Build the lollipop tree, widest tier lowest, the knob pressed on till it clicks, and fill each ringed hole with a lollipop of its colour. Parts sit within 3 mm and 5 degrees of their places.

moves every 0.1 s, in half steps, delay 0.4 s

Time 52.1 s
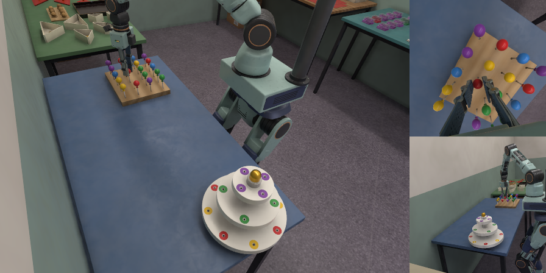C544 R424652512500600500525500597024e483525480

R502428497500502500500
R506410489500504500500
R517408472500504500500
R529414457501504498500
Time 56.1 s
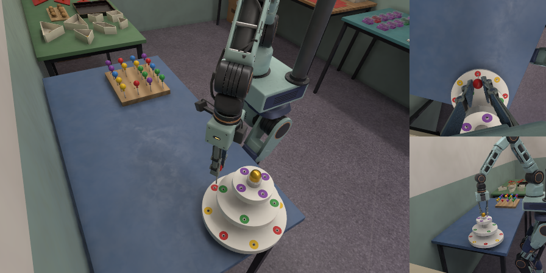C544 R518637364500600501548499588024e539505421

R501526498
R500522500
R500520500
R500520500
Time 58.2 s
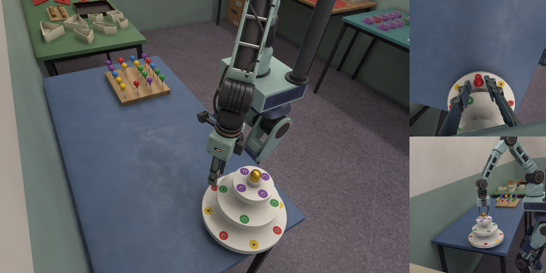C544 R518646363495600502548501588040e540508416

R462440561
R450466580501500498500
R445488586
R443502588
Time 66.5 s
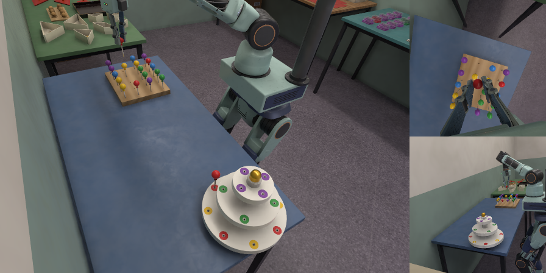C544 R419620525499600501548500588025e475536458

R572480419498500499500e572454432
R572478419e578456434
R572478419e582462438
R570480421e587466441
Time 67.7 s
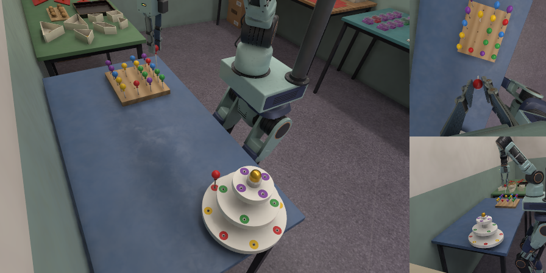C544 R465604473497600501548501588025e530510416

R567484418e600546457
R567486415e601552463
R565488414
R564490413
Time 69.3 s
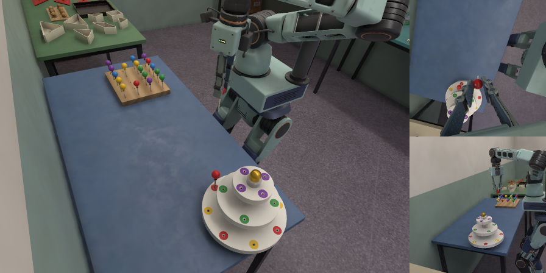C544 R521598396496600501548501588024e608548404

R554508403e503554490
R556508404e502538494
R552508406e502522497
R553508404e500510497
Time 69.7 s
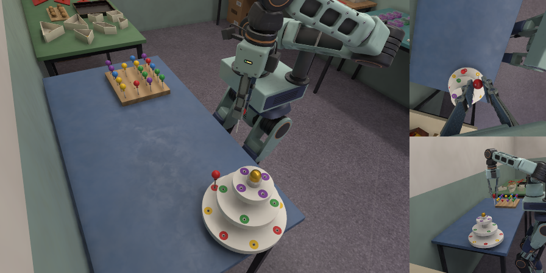C544 R533599376496600501548501588024e612565401

R553514404e500490503
R554518405499500502500e503468510
R551532410e501474506
R546552419e500486503
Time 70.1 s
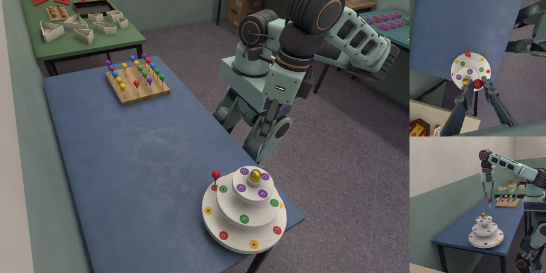C544 R545600355496600501548501588024e611570399

R535576436
R525594456
R511604476e507570495
R503606490e507596495
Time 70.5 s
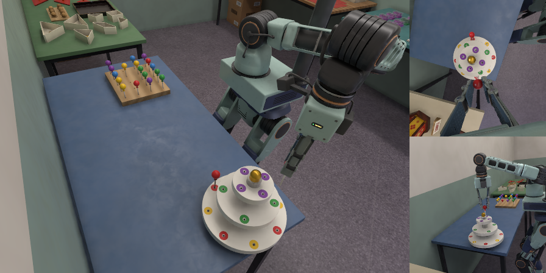C544 R556607336495600502548501588024e611565400

R500588497e501590498
R500562500e500564503
R499536502
hold
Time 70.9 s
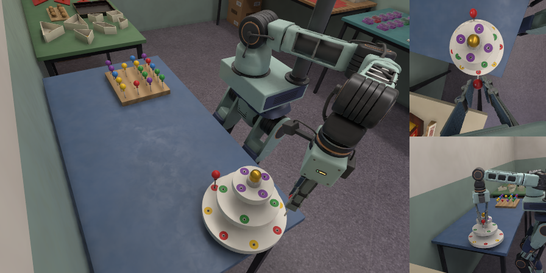C544 R560628330495600501548502588024e612579399

hold
R500500500
hold
R501508498
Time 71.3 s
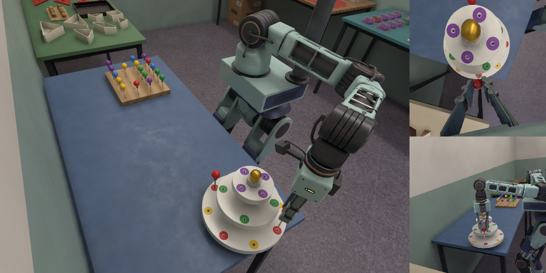C544 R560637330495600501548502588024e612587400

R504518498e499522502
R506524499e499526502
R503524500e499522502
R500520500e500516503
R497518500e496518499
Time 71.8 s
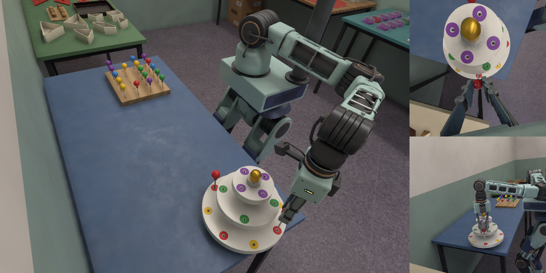C544 R560639330495600501548502588024e612589400

R500518500e496518499
R500518500e497516500
R500514500
hold
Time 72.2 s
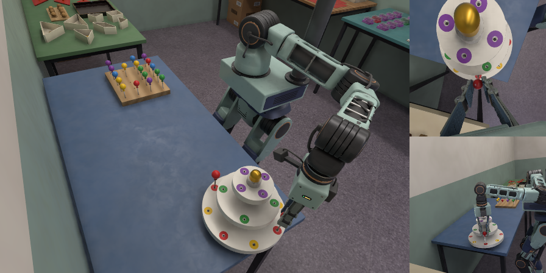C544 R560644330495600501548502588024e612594400

hold
R500500500500500500516
hold
hold
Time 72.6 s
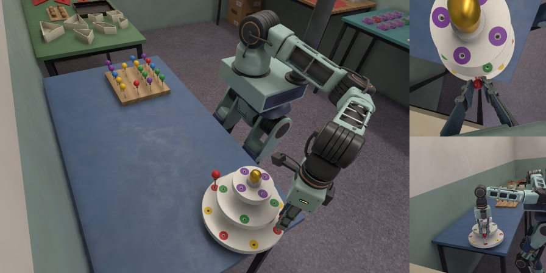C544 R560646330495600501548502588024e611596400

hold
hold
hold
R500492500
R501470498e504470498
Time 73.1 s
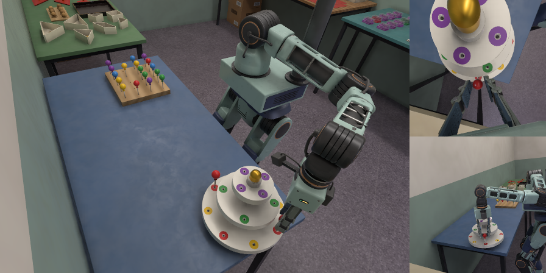C544 R560646330495600501548502588041e611596400

R501444498e505450497
R503418500500498500500e504428495
R499400502
R493396509500496500500
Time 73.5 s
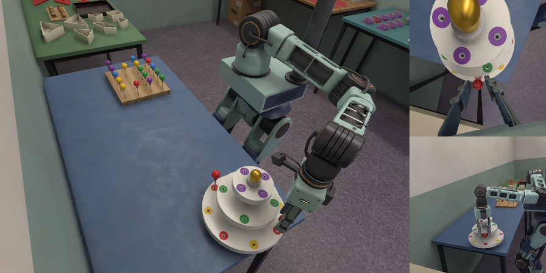C544 R560645330495600501548501588041e612593400

R481402521e498404506
R465412538501496498500
R450428557501496498500e493454502
R437456567e497488500
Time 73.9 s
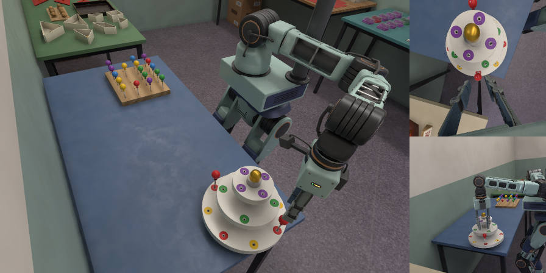C544 R560626330495600500547502588041e612578399

R432480576502496501500e497498498
R428494581e498480503
R428500581502498501500e495462506
R428504581501498498500e490444510
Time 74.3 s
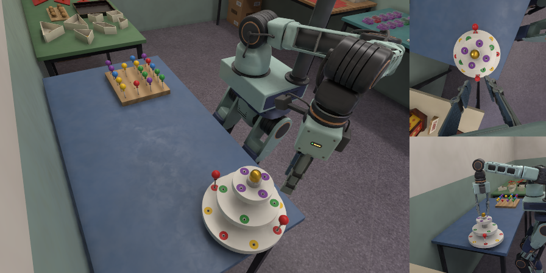C544 R551608339496600500544501590041e611565400

R427506580502496501500e483432512
R427508580502496501500
R427510583
R427514580502498501500e466484481
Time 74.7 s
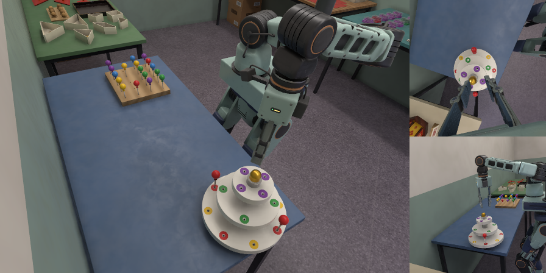C544 R536607357497600500542502591041e610557402

R427516580e460488476
R428518578502496501500e454486474
R428520581e444482474
R431522578502498501500e439482474
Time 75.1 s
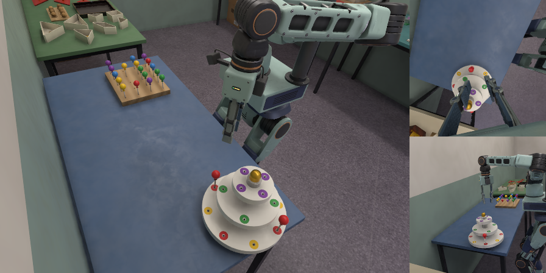C544 R520609375498600500540501592041e604548401

R428524578502498501500e431482474
R429524577502498501500e423484475
R428524578502498501500e413484477
R429524577502496501500e410484482
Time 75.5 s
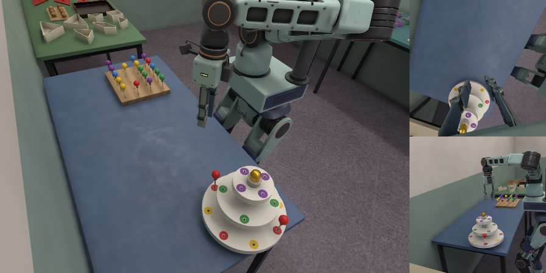C544 R504613392498600500538501593041e591543395

R428524578e402486486
R428524578502498501500e398488491
R430524575502498501500e397490498
R429524577500496503500e394494505
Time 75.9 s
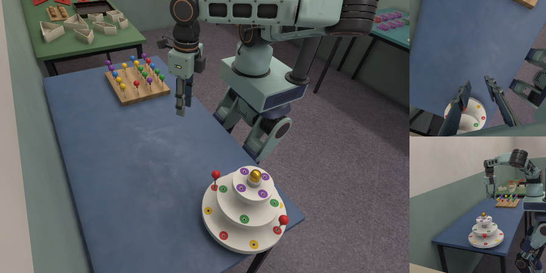C544 R488618410499600500536500593041e572539390

R428524578e392498511
R431524578500498500500e390502517
R430524579500498500500e389506524
R428524578502498501500e395510529
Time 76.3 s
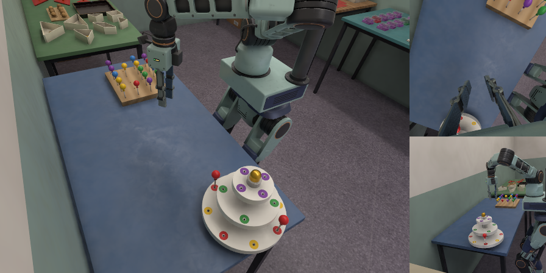C544 R472624427499600500534500594041e548536389

R429522577502498501500e402514534
R428524578502496501500e401518542
R431524578e407520546
R431524578500498503500e411524552
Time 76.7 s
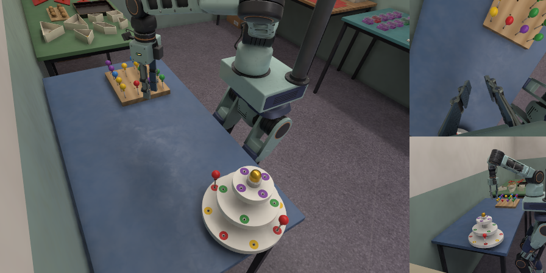C544 R457629444500600500532500595041e522537395

R430524575500498503500e415528555
R430524575502498501500e422528560
R437522570502498501500e431528558
R453514552500498503500e452522544
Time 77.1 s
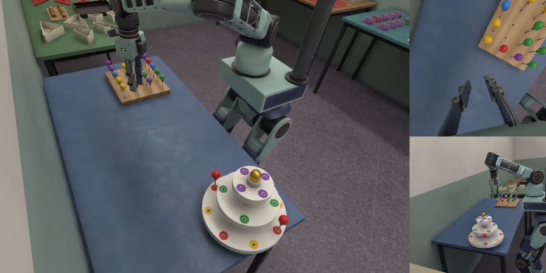C544 R441635462500600500530500595041e501542405

R470508532500498503500
R486504512
R496502502
hold
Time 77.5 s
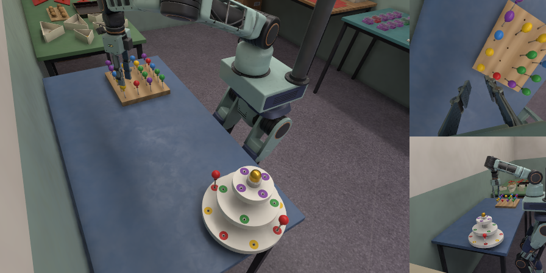C544 R427640477501600500528499596041e485548418

hold
R500514500
R500530500
R500538503
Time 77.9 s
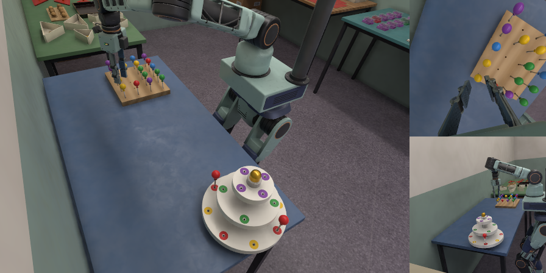C544 R424641480500600500527500596041e484548419

R500538503
R500534500e491524498
R500526500
R501514498
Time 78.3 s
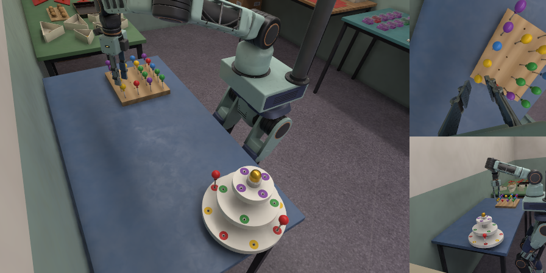C544 R424645480500600501528499596041e483550419

R500504500
hold
R500500500500500500480
hold
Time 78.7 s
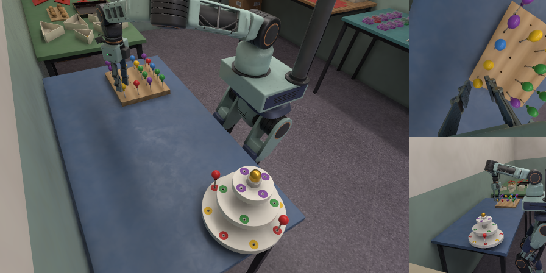C544 R424651480500600501527500596041e481554419

hold
hold
hold
hold
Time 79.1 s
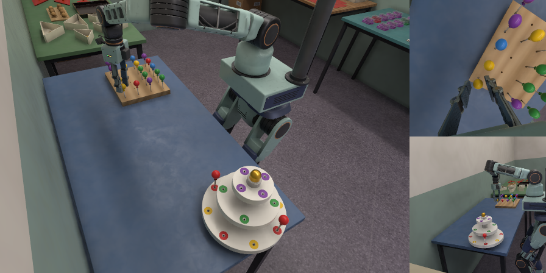C544 R424652480500600501528500596038e481554419

R500496500
R500476500
R501454498
R511436483500498500500
R522432466500496500500e541460471
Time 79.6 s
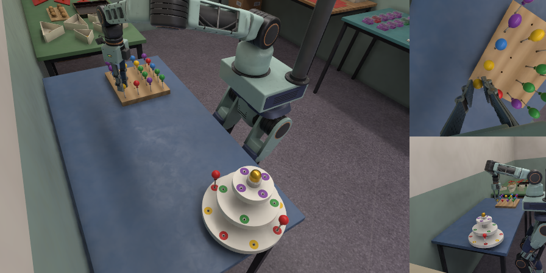C544 R424652480500600501527500596024e482554419

R537450440500496500500e556468452
R550472420500496500500e568474439
R558490408500496500500e576480436
R559498409500496500500e580486441
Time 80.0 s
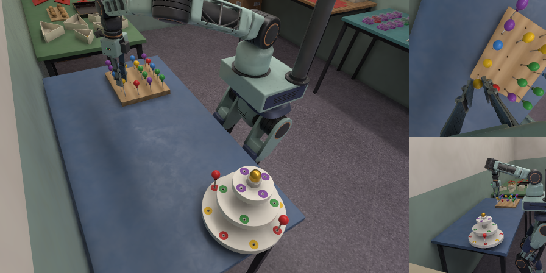C544 R425641478499600500527500596024e487546416

R558502411500496497500e579490448
R556500409500496497500e581490452
R556502409500496500500e586492456
R559502409500496500500e589494461
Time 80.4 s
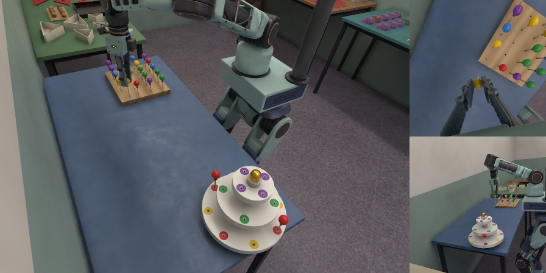C544 R437635460498600501524500597024e504541402

R558502411498496499500e589496468
R558502411498496499500e589498474
R558502411500496500500e591500478
R558500408500496500500e590502482
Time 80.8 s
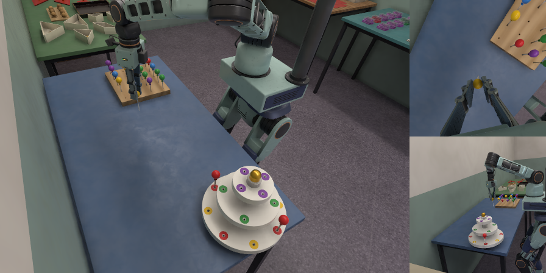C544 R449636441497600501521500598024e524540392

R556500409498496499500e584506487
R557502412498496499500e582506493
R558502411500496500500e582506499
R559500409500496500500e578508501
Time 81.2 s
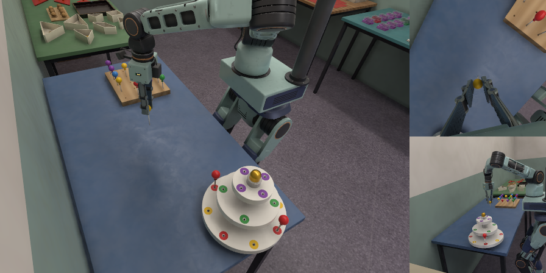C544 R463636421497600501518499598024e545540387

R558500408498496499500e572510503
R556502409497496500500e566512506
R558502411499496502500e562512508
R558500411500496500500e555512508
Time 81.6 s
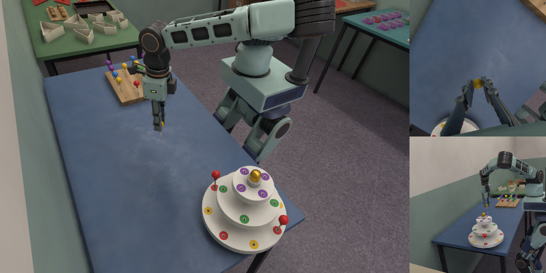C544 R475636401496600501515499599024e563542387

R558500408498496499500e548514507
R556502409497496500500e542516508
R557502412497496500500e538516507
R558500411498496499500e531514506
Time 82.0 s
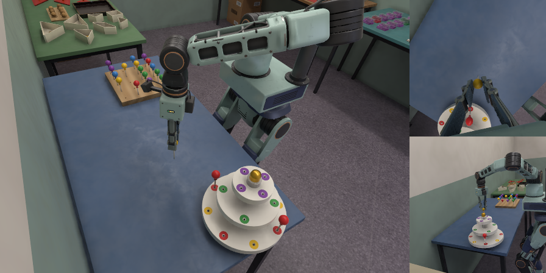C544 R488636381496600501512500599024e578545388

R557500412500496500500e525516504
R550500417499496502500e519518502
R542502434e513514500
R528502458498498499500e506508499
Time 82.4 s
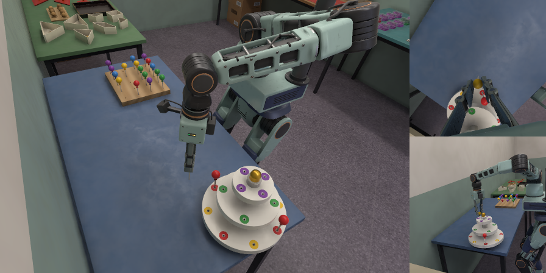C544 R501636361495600501509500600024e586549390

R512500479
R502500494
hold
hold
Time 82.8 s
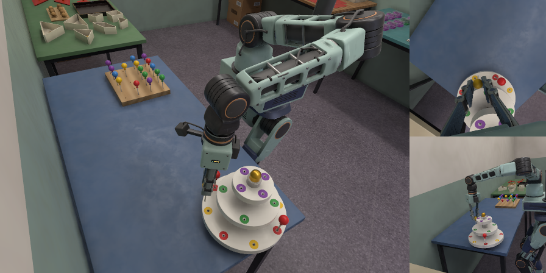C544 R511637345494600501507500600024e589552390

R500512500
R498522499497500500500
R498526499
R499522502500500500500
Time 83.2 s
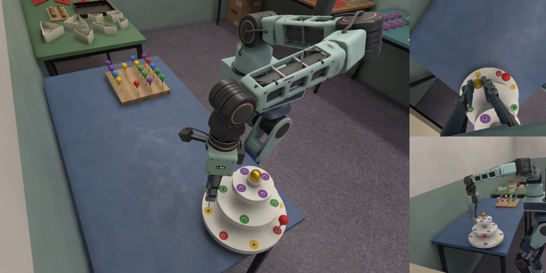C544 R512637343495600500506500600024e589552390

R499520502
R500518500
R500518500
R502518501e502514497
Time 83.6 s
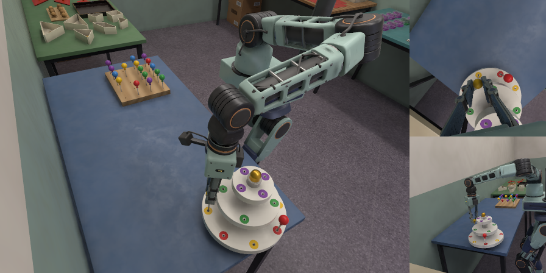C544 R512641343495600499506501600024e589554389

hold
R500502500
hold
hold
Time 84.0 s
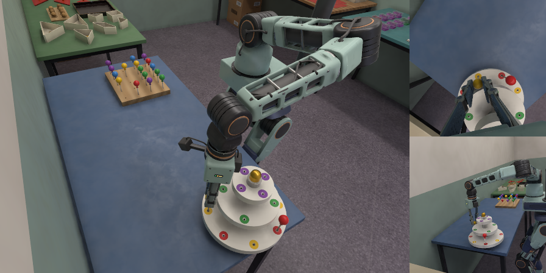C544 R512645343495600499506501600024e589556388

R500500500500500500516
hold
hold
hold
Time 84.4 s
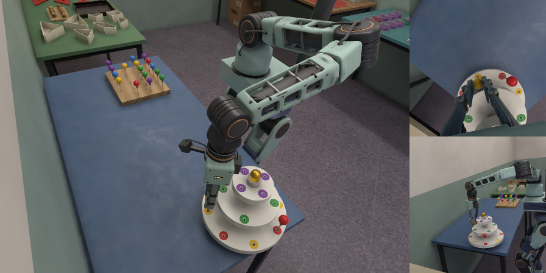C544 R512646343495600499506501600024e589557388

R500496500
R502476501
R502452501
R496428512e502462514
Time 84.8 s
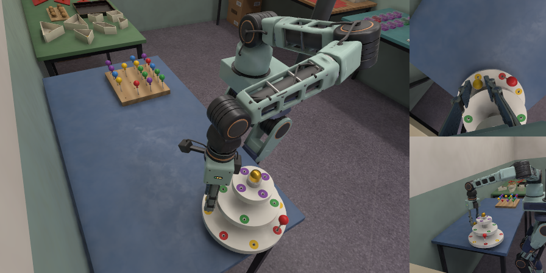C544 R512646343495600499506501600040e589557388

R489416527e500458516
R478428554501500498500e499456517
R466452578e495460516
R461478589e490468513
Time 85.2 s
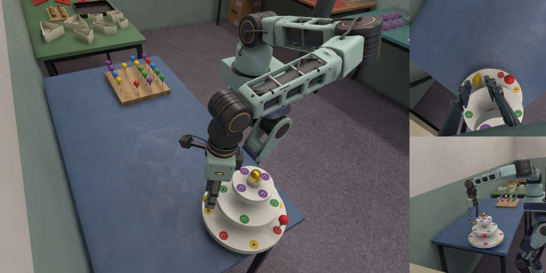C544 R512639344495600499506501600040e589551390

R457496596501500498500e487474507
R459506597e480480502
R456508598e477482500
R457508596e471482498
